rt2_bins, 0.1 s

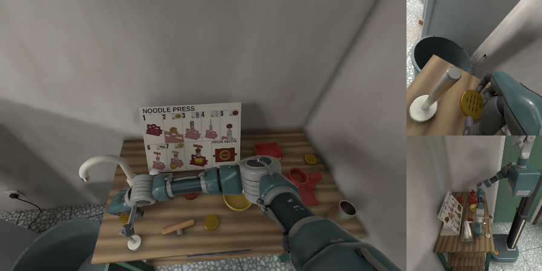R 375 249 857, 0 0 -100, 16 99 0, 33, tips 15 14 112, 16 78 112, 7 45 63, -10 42 56, -22 42 51. Base. Camera 132 -6 1543, 66 -5 -75, -7 -100 0

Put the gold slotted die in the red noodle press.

0 127 120 141 128 128 128 208 128 128 128 128 128 128 128 128 128 128 128 128 128 128 128 128 128 128
